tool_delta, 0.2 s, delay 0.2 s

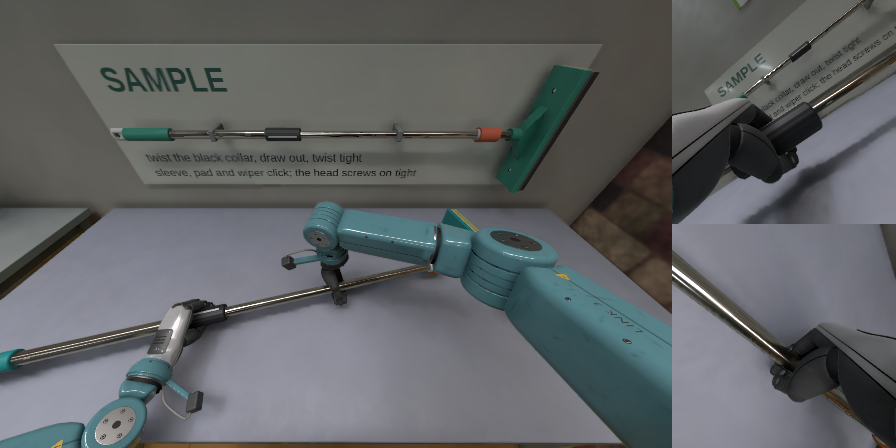R 8 493 285, 24 80 -55, -5 57 82, 0, tips 14 43 122, 23 55 127, 3 51 125. L -298 497 260, 9 68 73, 11 72 -68, 0, tips 17 -38 121, 21 -51 124, 5 -39 120. Base. Head 0 41. Camera 531, 0 66 75, 100 0 0

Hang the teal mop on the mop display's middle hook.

R497492491499503498500t503522490i497481491m501492496 L505485518493500502500t504465482i498523486m500506496 B500500500
